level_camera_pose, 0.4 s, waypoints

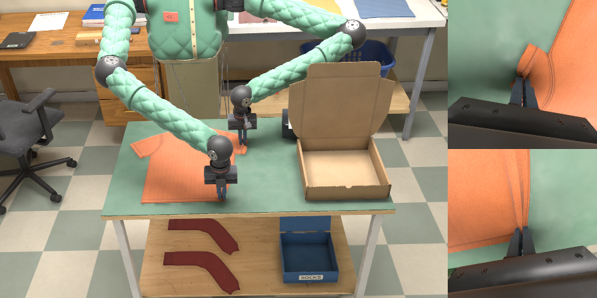R -52 1151 1187, -1 100 0, 100 1 0, 4. L 30 1151 1492, 0 100 0, -100 0 0, 4. Base. Camera 1165, -2 62 78, 100 4 0
R487788547499600500600501500004 L507788623500600500400500500004 B500500500

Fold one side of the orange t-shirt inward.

R486788547499600500600501500005 L507788623500600500400500500006
